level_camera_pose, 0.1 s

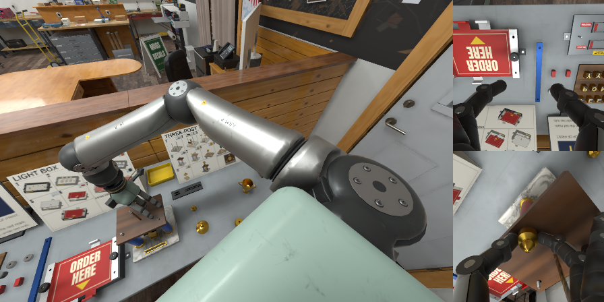R -350 590 236, 0 100 -1, 95 0 -30, 21, tips 0 -21 145, 23 85 142, 0 18 146, -23 78 145. L -673 524 -39, 0 100 0, -94 0 -34, 55, tips 0 37 145, 23 -102 129, 0 -36 147, -23 -103 129. Base. Camera 786, 0 75 66, 100 0 0
R413647309500600499595500470021t500500500i500500500m500500500r500500500 L332631240500600500406500466055t500500500i500500500m500500500r500500500 B500500500

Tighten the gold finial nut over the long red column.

R413647309500600499600500493021t500499500i500501500m500501500 L332631240501600500406500466056i500501500r500501500
